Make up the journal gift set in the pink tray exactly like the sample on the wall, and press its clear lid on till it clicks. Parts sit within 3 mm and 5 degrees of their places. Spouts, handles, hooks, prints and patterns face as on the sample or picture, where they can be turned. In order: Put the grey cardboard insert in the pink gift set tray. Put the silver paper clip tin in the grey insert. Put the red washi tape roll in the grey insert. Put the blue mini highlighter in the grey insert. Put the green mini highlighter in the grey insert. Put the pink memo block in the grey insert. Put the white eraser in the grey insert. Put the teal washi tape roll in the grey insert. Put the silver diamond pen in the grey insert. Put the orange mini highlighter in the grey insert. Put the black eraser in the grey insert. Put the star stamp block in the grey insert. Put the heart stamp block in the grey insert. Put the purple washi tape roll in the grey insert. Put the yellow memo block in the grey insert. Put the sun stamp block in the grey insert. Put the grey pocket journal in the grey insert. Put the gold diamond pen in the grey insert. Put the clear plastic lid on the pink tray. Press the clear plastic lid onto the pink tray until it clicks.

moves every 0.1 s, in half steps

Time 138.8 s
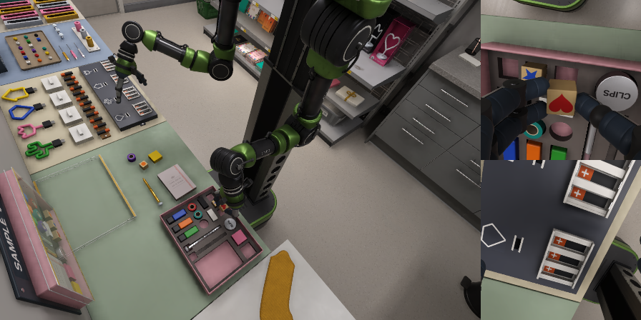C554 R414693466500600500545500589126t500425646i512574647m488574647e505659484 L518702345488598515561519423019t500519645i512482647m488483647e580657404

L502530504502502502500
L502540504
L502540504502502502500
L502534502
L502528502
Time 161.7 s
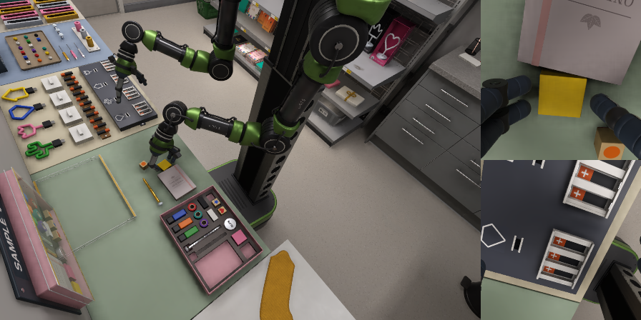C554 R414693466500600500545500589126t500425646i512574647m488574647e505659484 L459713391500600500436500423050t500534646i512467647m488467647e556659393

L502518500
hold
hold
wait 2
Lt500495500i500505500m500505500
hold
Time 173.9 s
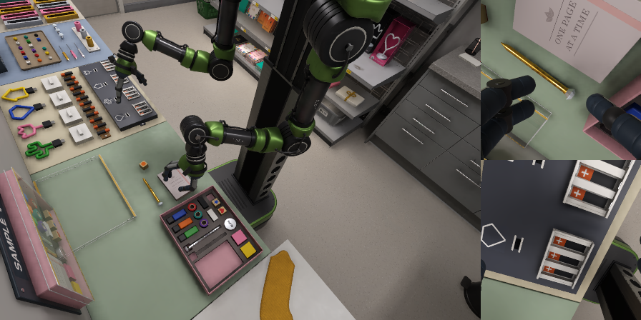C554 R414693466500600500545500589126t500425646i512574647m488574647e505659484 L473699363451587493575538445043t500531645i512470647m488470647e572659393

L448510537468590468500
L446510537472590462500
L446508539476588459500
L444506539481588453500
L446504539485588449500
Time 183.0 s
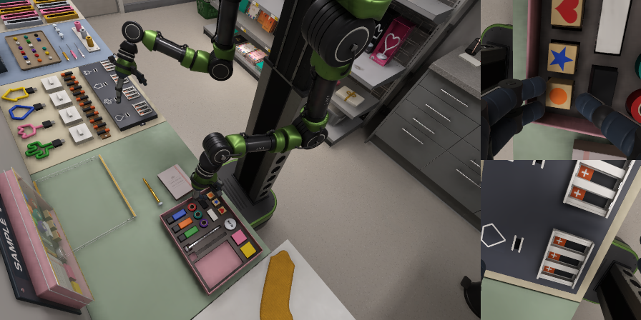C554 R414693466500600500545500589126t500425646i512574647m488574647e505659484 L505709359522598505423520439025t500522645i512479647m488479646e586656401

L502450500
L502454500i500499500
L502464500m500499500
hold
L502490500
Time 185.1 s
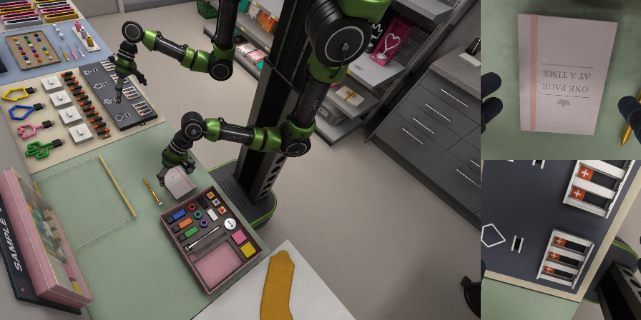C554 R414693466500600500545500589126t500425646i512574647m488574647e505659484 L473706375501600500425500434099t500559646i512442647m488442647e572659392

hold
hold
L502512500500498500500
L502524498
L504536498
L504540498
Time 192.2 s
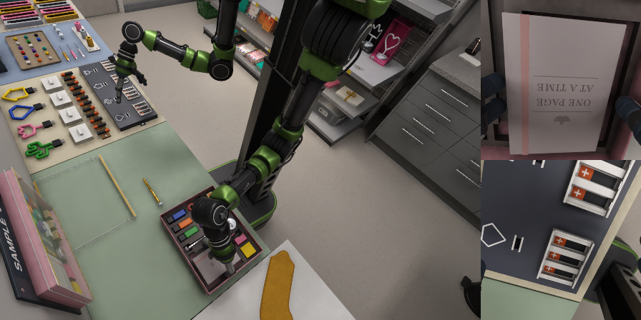C554 R414693466500600500545500589126t500425646i512574647m488574647e505659484 L516711303500600500562500421093t500556645i512446647m488446646e559659385

L502490500477500483500
L504492496481500485500
L506494494
L509498490
L508500492
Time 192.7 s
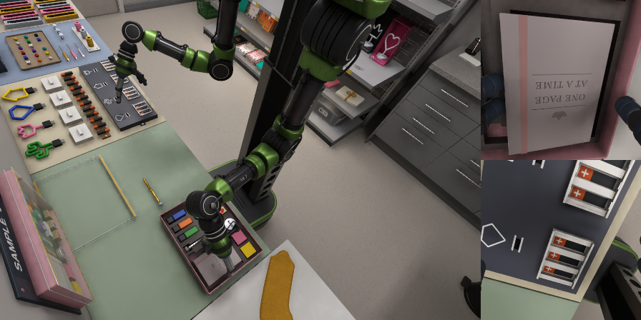C554 R414693466500600500545500589126t500425646i512574647m488574647e505659484 L516709303510599487561483423093t500556645i512445647m488445646e560659386

L508500492
hold
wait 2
L502498500
hold
hold
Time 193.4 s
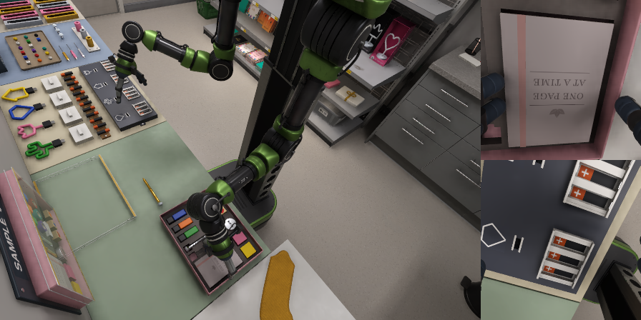C554 R414693466500600500545500589126t500425646i512574647m488574647e505659484 L517709301510599487561483423093t500556645i512445646m488445646e560659386

hold
L502482502
L500464506
L484456533500504500500
L468462564500510502500
L450476599500518504500
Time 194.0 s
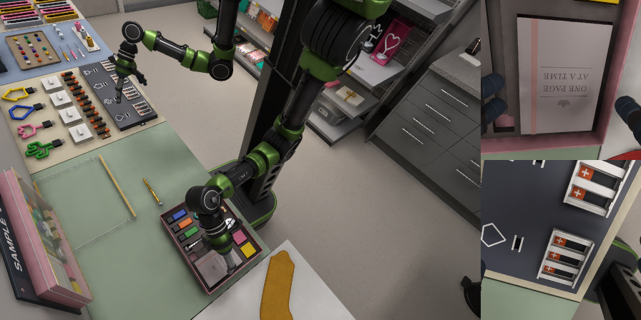C554 R414693466500600500545500589126t500425646i512574647m488574647e505659484 L516705304510599486560483422093t500556645i512445646m488445646e561659387

L443488619498522504500
L439494623498524504500
L441500619500524504500
L448504603502520504500
L459508586502514504500
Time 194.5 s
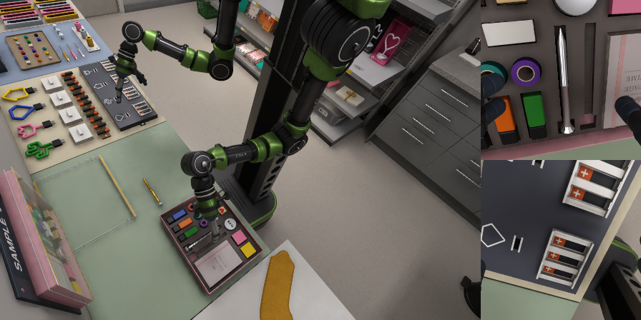C554 R414693466500600500545500589126t500425646i512574647m488574647e505659484 L504703329505599484547483413093t500556645i512445646m488445646e568659394

L470510562
L480510543
L491508524
hold
hold
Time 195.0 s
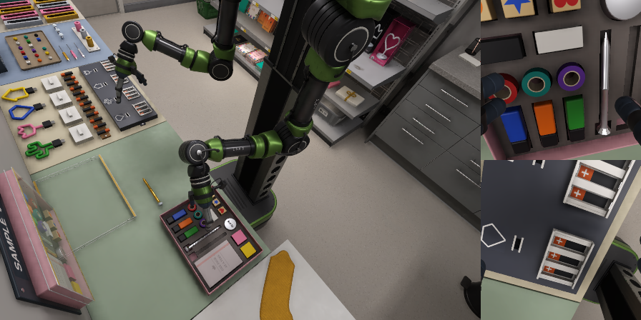C554 R414693466500600500545500589126t500425646i512574647m488574647e505659484 L499704337503599484545484412093t500556645i512445646m488445646e570659394

hold
hold
L502512502498502504500
L502526502498502506500
L504532502
L504530502498500504500
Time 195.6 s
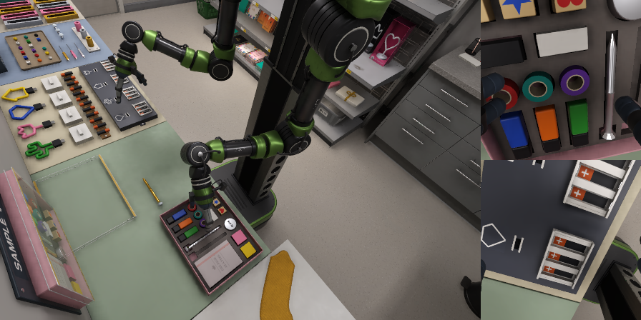C554 R414693466500600500545500589126t500425646i512574647m488574647e505659484 L499708338501599483544485412093t500556645i512445646m488445646e571659394

L504518502
L504510502
L506504502
L506500504
hold
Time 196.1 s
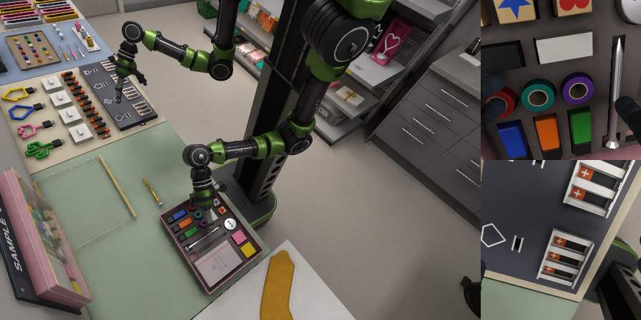C554 R414693466500600500545500589126t500425646i512574647m488574647e505659484 L500710338500598483544484412093t500556645i512445646m488445646e572659395

hold
hold
L502500500
hold
hold
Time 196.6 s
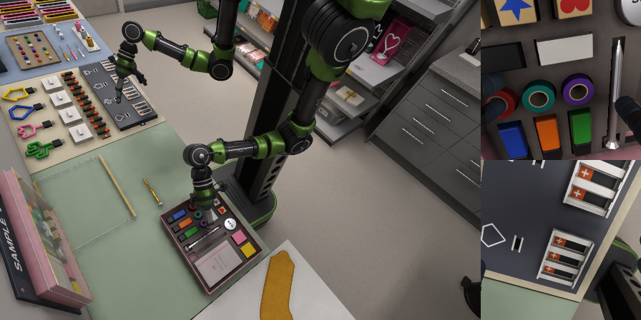C554 R414693466500600500545500589126t500425646i512574647m488574647e505659484 L500710338500598483544484412093t500556645i512445646m488445646e573659395

hold
L502498500
L500496500
L500484500
L500470500
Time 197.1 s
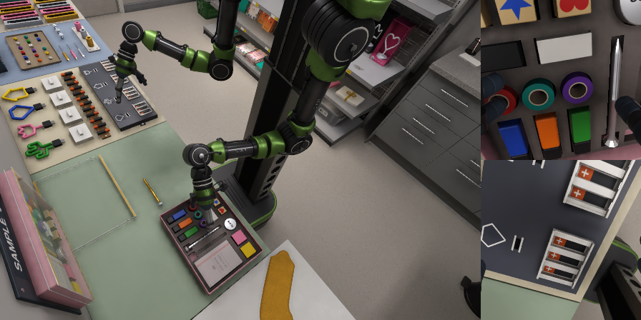C554 R414693466500600500545500589126t500425646i512574647m488574647e505659484 L500709338500598483544484412093t500556645i512445646m488445646e572659395

L502456500
L502450500
L502456500
L502466500
L502478500
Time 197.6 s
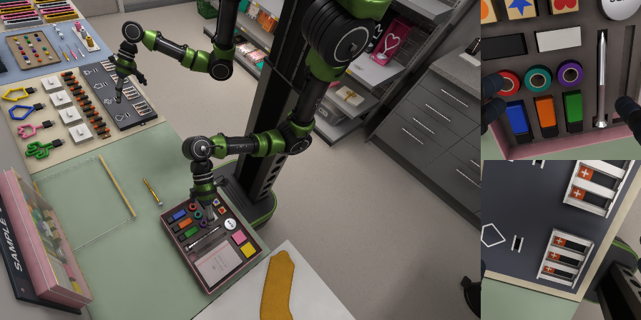C554 R414693466500600500545500589126t500425646i512574647m488574647e505659484 L500701338500598483544484412093t500556645i512445646m488445646e572659394

hold
hold
hold
hold
L484500507502512500500t500491500i500509500m500509500
L463500516504526500500t500487500i500512500m500513500
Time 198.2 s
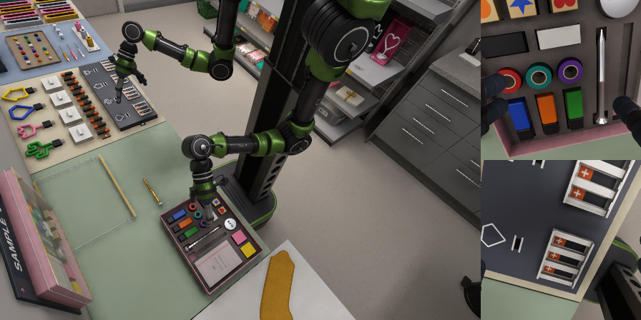C554 R414693466500600500545500589126t500425646i512574647m488574647e505659484 L499700338500599483543484411089t500554645i512447647m488447646e572659394

L436500527506550500500t500487500i500512500m500513500
L418498531508570498500t500488500i500512500m500512500
L410498535510586499500t500488500i500512500m500512500
L412498535512594497500t500488500i500512500m500512500
L414500535512598495500t500488500i500512500m500512500
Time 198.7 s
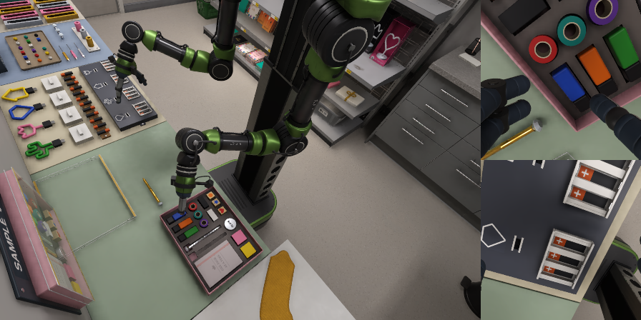C554 R414693466500600500545500589126t500425646i512574647m488574647e505659484 L482700345496600491491491401046t500532645i512468647m488469647e568659393

L414500533510600495500t500488500i500512500m500512500
L412504533508600492500t500489500i500512500m500512500
L410510533508596492500t500498500i500502500m500502500
L414522533506584494500t500494498i500505499m500504499
L424532530504568496500t500499500i500501500m500501500
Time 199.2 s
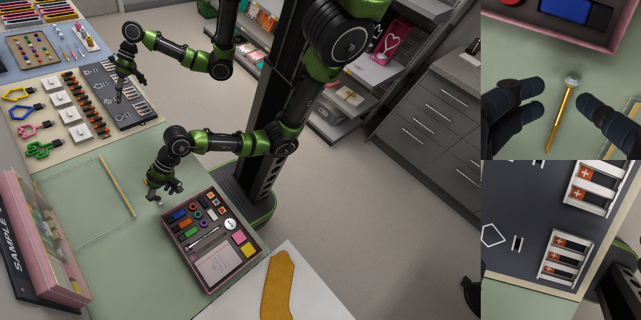C554 R414693466500600500545500589126t500425646i512574647m488574647e505659484 L466702352499600499435498424026t500521645i512478646m488479646e560659390

L445536523502544498500t500495499i500504499m500504499
L465532516t500493498i500506498m500506498
L483520509t500501500i500501500m500500501
Lt500498500i500502500m500502500
Lt500503502i500499501m500499501
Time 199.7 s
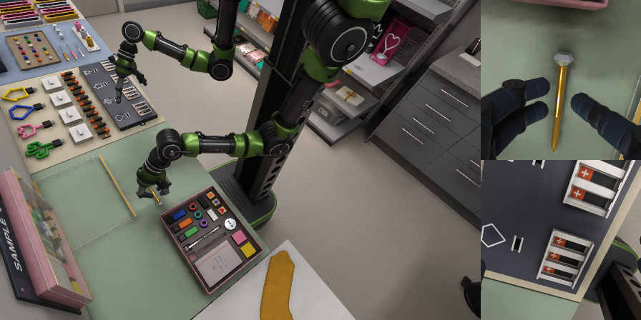C554 R414693466500600500545500589126t500425646i512574647m488574647e505659484 L458707355500600500422500437018t500517644i512482646m488482646e555658389

L502500500t500499500i500501500m500501500
Lt500502501i500500501m500499501
hold
L502508500
L502522500
L504534500500500498500
L502540500
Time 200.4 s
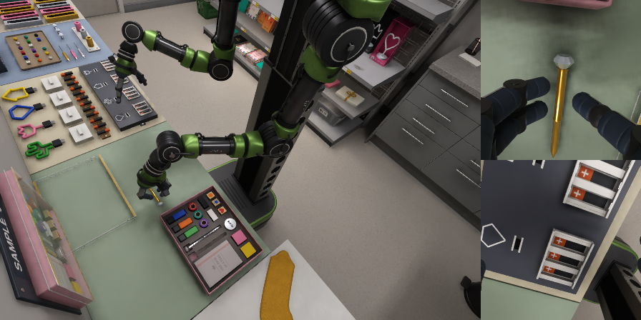C554 R414693466500600500545500589126t500425646i512574647m488574647e505659484 L458710355500600500422500437019t500519645i512482647m488482647e555658389

L502538500
L502532500
L502522500
hold
hold
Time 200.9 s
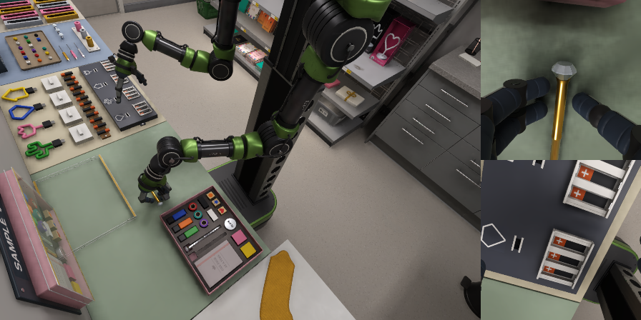C554 R414693466500600500545500589126t500425646i512574647m488574647e505659484 L458716355501600500422501437019t500518645i512482647m488482647e555658389

Lm500501500
hold
hold
Lt500496500i500505500m500506500
hold
Lt500495500i500505500
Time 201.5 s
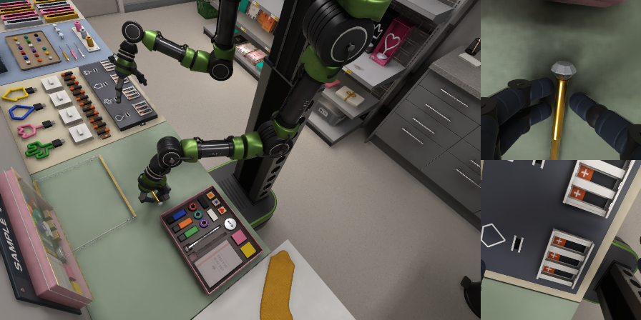C554 R414693466500600500545500589126t500425646i512574647m488574647e505659484 L458716355500600500422500437012t500515645i512486647m488486647e555658389

Lt500495500i500505500m500505500
Lt500495500i500505500m500505500
Lt500495500i500505500m500505500
Lt500499499i500502499m500502499
Lt500496498i500503498m500503498
hold
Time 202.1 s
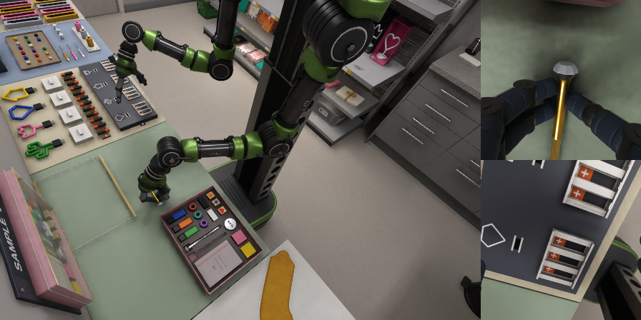C554 R414693466500600500545500589126t500425646i512574647m488574647e505659484 L458716355500600500422500437006t500512645i512489647m488489647e555658389

Li500504499m500504499
hold
hold
L504490500
L504470500
L506448496500490500500
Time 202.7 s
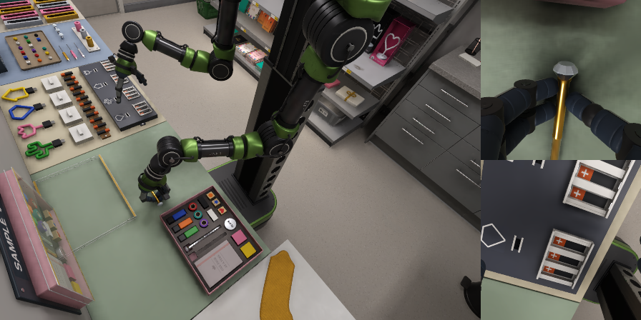C554 R414693466500600500545500589126t500425646i512574647m488574647e505659484 L458715355501600500422500437006t500512645i512490647m488489647e555658389

L513432489500472500500
L523438479500448500500
L534458470502424500500
L538480464502408500500
L538492462502402500500
